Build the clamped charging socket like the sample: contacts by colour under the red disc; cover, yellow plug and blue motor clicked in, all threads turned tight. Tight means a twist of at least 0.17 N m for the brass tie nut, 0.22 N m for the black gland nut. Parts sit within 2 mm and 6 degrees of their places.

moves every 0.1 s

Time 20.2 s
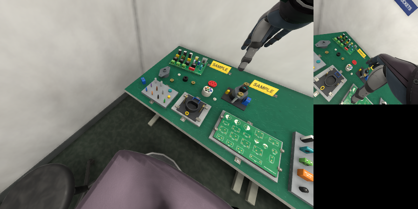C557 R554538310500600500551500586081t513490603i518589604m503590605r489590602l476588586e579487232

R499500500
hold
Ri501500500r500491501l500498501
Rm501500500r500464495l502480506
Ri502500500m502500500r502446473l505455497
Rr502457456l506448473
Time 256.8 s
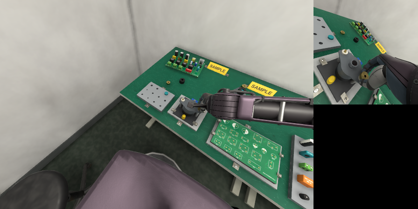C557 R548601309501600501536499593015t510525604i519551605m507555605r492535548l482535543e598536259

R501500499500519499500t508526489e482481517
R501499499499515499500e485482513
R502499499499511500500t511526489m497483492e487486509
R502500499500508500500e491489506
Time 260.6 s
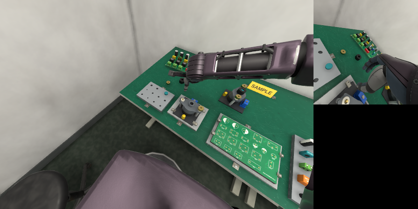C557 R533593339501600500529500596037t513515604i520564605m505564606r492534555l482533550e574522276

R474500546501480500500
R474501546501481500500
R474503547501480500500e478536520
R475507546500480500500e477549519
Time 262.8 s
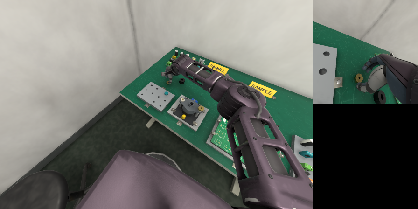C557 R517615369500600500479500598037t513515604i520564605m505564606r492534555l482533550e556561289

R500515499
R500517500e495515498
R500512500e496514498
R499507500
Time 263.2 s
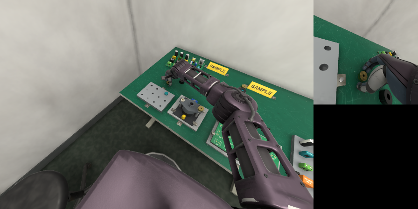C557 R517621369500600500479500598037t513515604i520564605m505564606r492534555l482533550e555566288

R499502499
hold
hold
Rt500505500i500495500m500494499
hold
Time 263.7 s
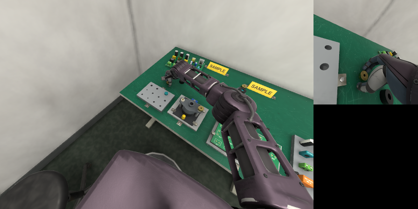C557 R517621369500600500479500598035t513515604i520563605m505563605r492534555l482533550e554567288

Ri500495500m500495500
Rt500504500i500495500m500496500
Ri500495500m500496500
Rt500503500i500495500m500495500
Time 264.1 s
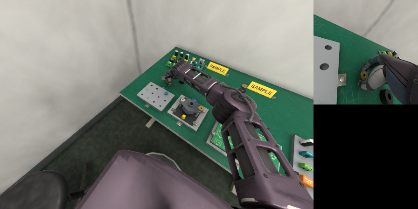C557 R517621369500600500479500598023t513521604i520556605m505556605r492534555l482533550e555566288

Rt500503500i500495500m500495500
Rt500499500i500499500m500495500
Rt500502500i500499500m500499500
Rt501508498i499497499m500499499r500500499l500500499
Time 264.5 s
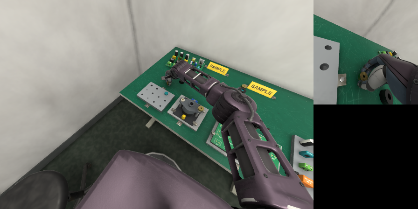C557 R517621369500600500479500598021t513520605i520553606m505553606r492534555l482533550e555566288

Rt501513497i499495498m500498498r500500497l500500498
Rt501509498i499496499
R499498500i499495499m500495499l501500498
R499490500r500500498l501500498
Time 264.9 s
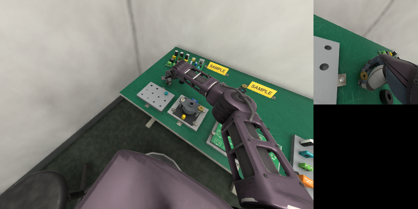C557 R517621369500600500479500598018t513522604i520553606m506553605r492534552l483533548e554566288

R499479499r500500498
R500466499t500508498r500500498l500500498
R500456498
R501450495500496500500r500500498l500500498
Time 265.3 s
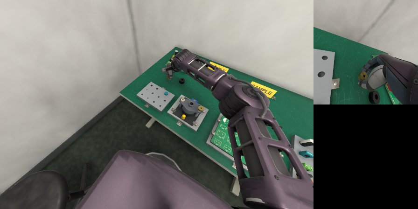C557 R517606369500600500478500598018t513522604i520553606m506553606r492534550l483533546e557560288

R502451488500491500500
R507464475500486500500e532481490
R511477462500483500500t500511497i499494498m499495497r499501499l500501499
R514490454499482500500t500512497
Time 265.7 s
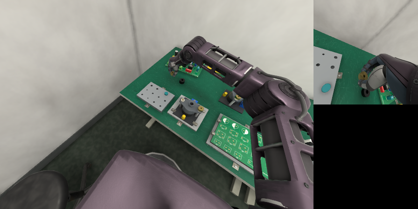C557 R521593358500600501460499591018t513522604i520552605m505553605r492534549l482533544e569553285

R514497451499481500500m500494497
R513501451499481500500t501512497m500495498r500501499l500501499
R513501451499480500500
R512501452499481500500r500501499
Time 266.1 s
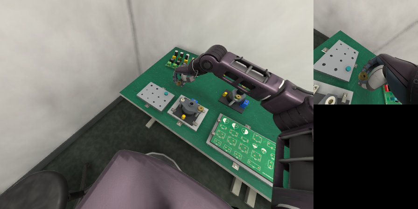C557 R526593338500600501437500577018t512522604i520552605m505553605r492535548l482534543e586555274

R512502455499482500500
R509505462499485500500e522502477
R507507472499488500500e516502482
R504509482499492500500e509504489
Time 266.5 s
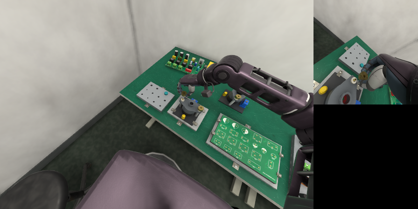C557 R530594324500600501423500564018t512522604i520552605m505553605r492535547l482535543e595555264

R501509491499495500500e504507494
R499506496
R499503499
hold
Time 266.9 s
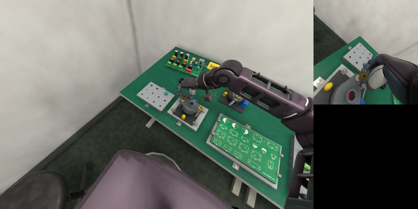C557 R531597323500600500421500561018t512522604i520552605m505553605r492535547l482535543e596558263

hold
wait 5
R497500501
R496501501
R496502501
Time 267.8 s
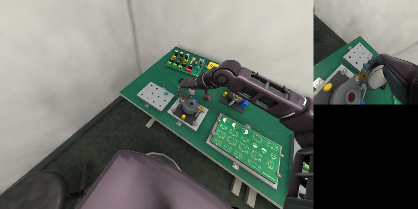C557 R530597323500600500421500561018t512522604i520552605m505553605r492535547l482535543e596558263

R497503501
R498503500
R499504500
R499504500
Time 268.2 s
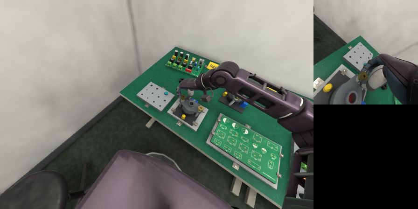C557 R530599323500600500421500561018t512522604i520552605m505553605r492535547l482535543e595559263

R499504500
hold
R499502499
hold
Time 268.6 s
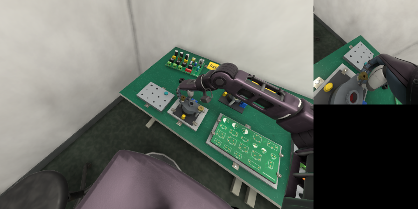C557 R530600323500600500421500561018t512522604i520552605m505553605r492535547l482535543e595559263

hold
hold
R498500500500510500500
R498501500500528500500
R498501500500543500500
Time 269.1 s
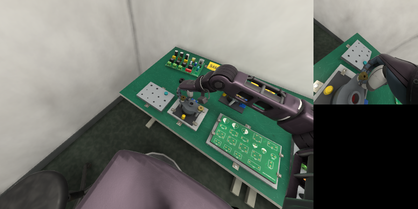C557 R530600323500600500432500574018t512522604i520552605m505553605r492535547l482535543e596559263

R498501500500549500500
R498501500501540500500
R498501500501522500500
hold
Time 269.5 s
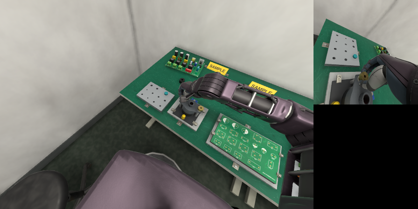C557 R530600324500600500478500597018t510522604i520552605m505553605r492535547l482535543e593560265

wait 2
Rt502506499i500498499m500497499
Rt501500500i500500501m500499500
Rt500498500i500502500m500502500
Rt500496500i500504500m500504500
Rt501494500i500509499m500508500r500500501l500500501
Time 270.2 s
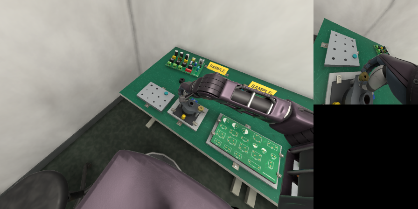C557 R530600323500600500478500598022t510520604i520554605m505555605r492535547l482535543e593560265

Rt502495500i500508500m500507500r500498503l501498502
Rt502499500m500504500r500499505l500499504
Rr500499503l500499503
Rr500500502
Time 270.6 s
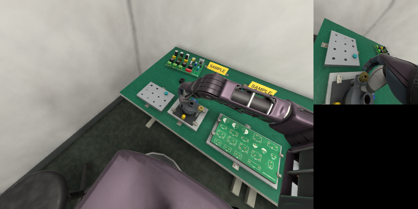C557 R530600323500600500478500598032t512517604i520561605m505562605r492534552l482533547e593560266

Rr500500502l500500501
Rl500500501
Rr500500502l500500501
Rr500500502l500500501
R500499502l501500501
R500497506l501500501
R497497508r500500501l500500501e496491506
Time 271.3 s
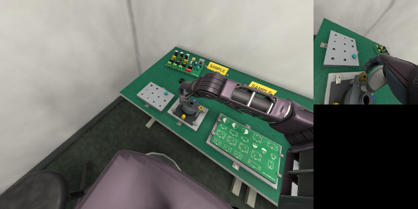C557 R530600325500600500478500598032t512517604i520561605m505562605r492534555l482533549e593560266

R492498506t501500500l500500501e496489507
R489499505t501503500l500500501e493490509
R489500508t502506500e492496509
R492500511t503508500e492499508
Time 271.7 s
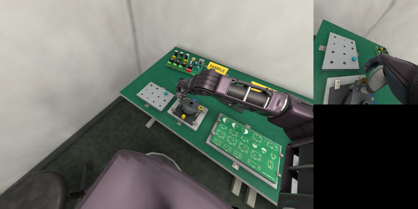C557 R527600327500600500478500598039t512510605i520561605m505562605r492534555l482533550e590557269

R498500513t502511499
R504500512t499513499
R509500510t497512499
R512500506t493508499
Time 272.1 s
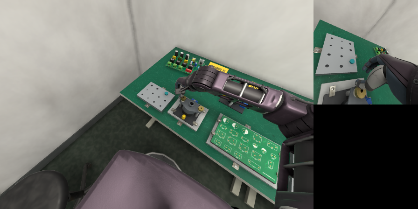C557 R528600331500600500478500598028t519521604i520561605m505562605r492534556l482533550e590557270

R514501501t492503499
R512501495t492498500
R508501490t494495500
R503500488t497494501
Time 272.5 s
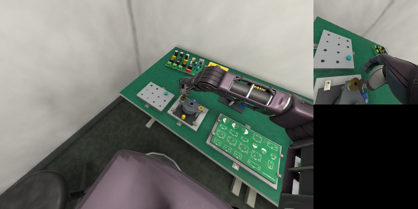C557 R532600330500600500478500598024t510525603i520561605m505562605r492534556l482533550e592557267

R498500487t499493501
R494500489t501493501
R489500492t504493501
R486500496t506494501
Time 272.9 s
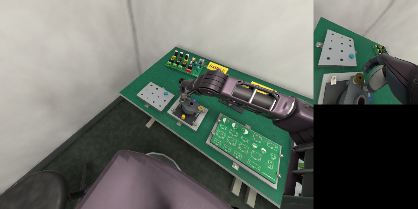C557 R531600326500600500479500598032t506517604i520561605m505562605r492534556l482533550e593557266

R485500500t508496501e491494510
R487500506t509500501e492490510
R490500510t508504500e491491510
R496500512t505508500e495493506
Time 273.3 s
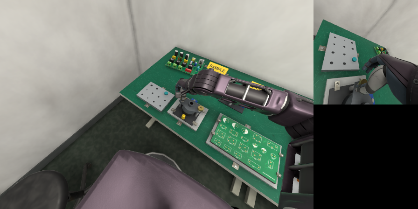C557 R527600328500600500478500598041t514508605i520561605m505562605r492534556l482533550e590555270

R502499513t502510500
R507499511t499508499
R510500507t495508499
R513500503t493506499
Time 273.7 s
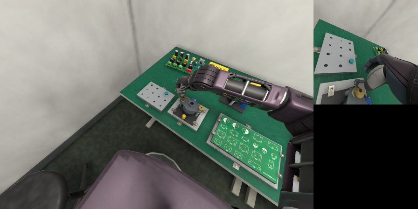C557 R528599332500600500478500598030t522519604i520561605m505562605r492534556l482533550e590553270

R514501498t491502500
R512501492t489497501
R507502488t489492501
R501501486t492489502
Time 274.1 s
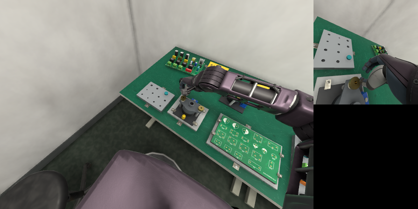C557 R532599330500600500479500598021t511528603i520561605m505562605r492534556l482533550e593553267

R495501487t496487502
R490500490t500488501
R487500495t502493501
R487500500t504496500
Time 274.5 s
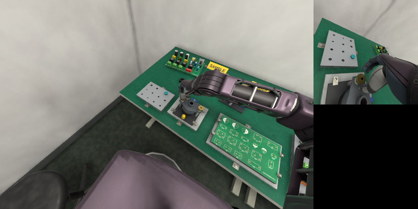C557 R530600326500600500478500598036t507513604i520561605m505562605r492534556l482533550e593554267

R488500505t505500500
R490500509t506503500
R494500511t505506500
R500500512t503510500
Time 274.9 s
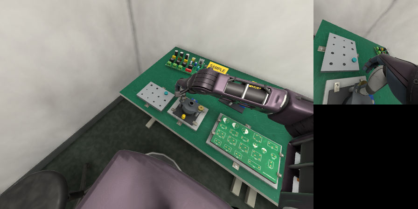C557 R526600328500600500478500598043t513506605i520561605m505562605r492534556l482533550e590554270

R505500512t501512500
R510500510t498514499
R513500505t494513499
R515500501t491513499
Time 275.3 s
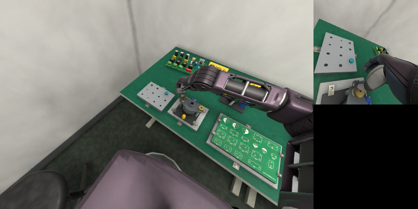C557 R529600331500600500479500598034t525515604i520561605m505562605r492534556l482533550e591554270

R515500496
R511501491t487500500
R505501487t487494500e506497493
R498501486t490490501
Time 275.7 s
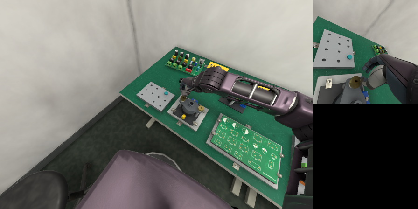C557 R532600329500600500479500598018t511531602i520561605m505562605r492534556l482533550e593554267

R493501488t494487502
R491501491t500487502
Rt504490502
Rt507493501
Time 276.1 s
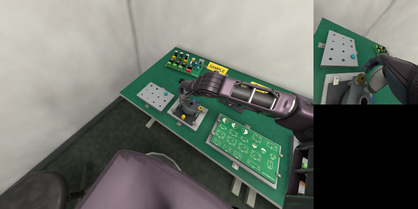C557 R530601326500600500478500598034t504515604i520561605m505562605r492534556l482533550e593554267

Rt507497501
Rt506501500
R497500500t504504500
R492500501
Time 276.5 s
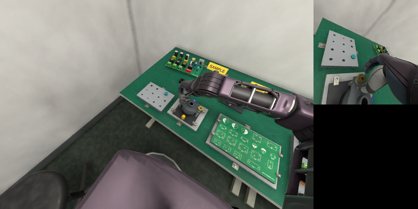C557 R530601326500600500478500598036t511513604i520561605m505562605r492534556l482533550e593554267

R488500504t502505500
R488500508t503507500
R492500511t502508500
R497500512t501510499
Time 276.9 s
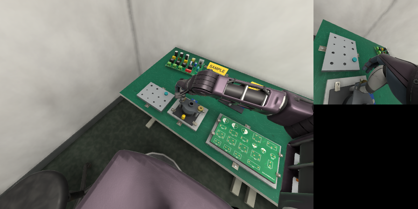C557 R526601328500600500478500598037t515512605i520561605m505562605r492534556l482533550e590555270

R503500512t499511499
R508500511t497509499
R511500507t494507499
R513500502t493502499
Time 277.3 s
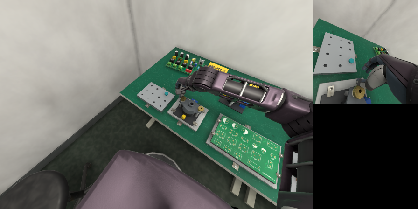C557 R528601332500600500478500598025t518524604i520561605m505562605r492534556l482533550e590555270

R512501497t492498500
R510501493t493494501
R506501489t495492501
R502500487t497490501
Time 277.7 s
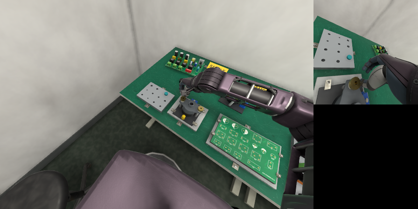C557 R532601330500600500479500598023t509526603i520561605m505562605r492534556l482533550e593555267

R496500487t500489501
R492500489t502489501
R488500494t504493501e497498504
R486500498t505496501
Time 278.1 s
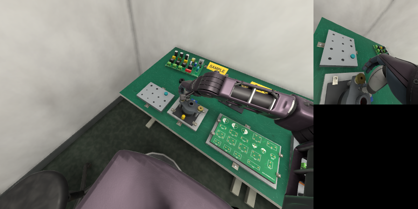C557 R530601326500600500478500598036t509513604i520561605m505562605r492534556l482533550e593555267

R487500503t505500501
R490500507t505503501
R494500510t503505500
R497500512t502508500
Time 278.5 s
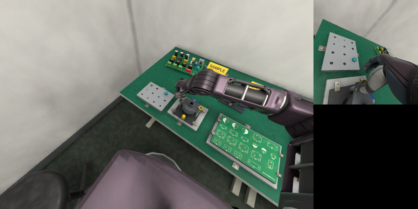C557 R526601328500600500478500598041t514508605i520561605m505562605r492534556l482533550e590554270

R502500512t500510499
R507500511t498512499
R511500507t495511499
R514500503t492508499
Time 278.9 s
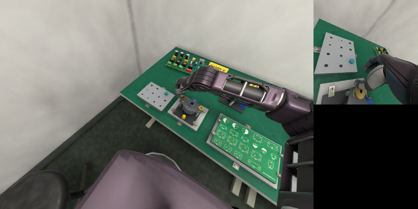C557 R528600332500600500479500598029t521520604i520561605m505562605r492534556l482533550e590554271

R514501498t490503499
R512501493t490497500
R507501488t492493501
R502501487t494490501
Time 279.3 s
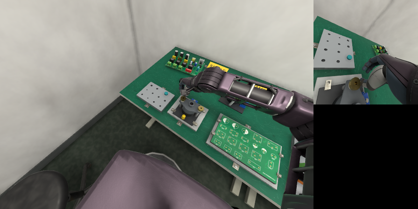C557 R532600330500600500479500598022t510527602i520561605m505562605r492534556l482533550e593554267

R497501487t498488502
R492500489t501489502
R491499493t504492501
R494500497t505496501
